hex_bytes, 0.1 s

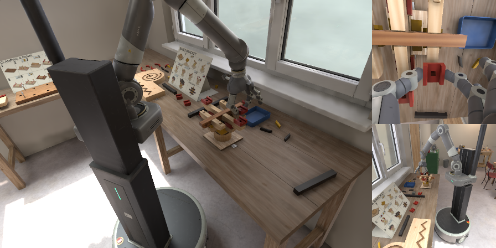R 198 563 874, 11 99 6, 84 -12 53, 36, tips 0 -32 175, 30 94 176, 0 28 177, -30 94 176. Base. Camera 754, -7 58 81, 99 11 0

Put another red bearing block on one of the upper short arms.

7FA8057D4800800800DCC800800800800800800800800800800800800800800800
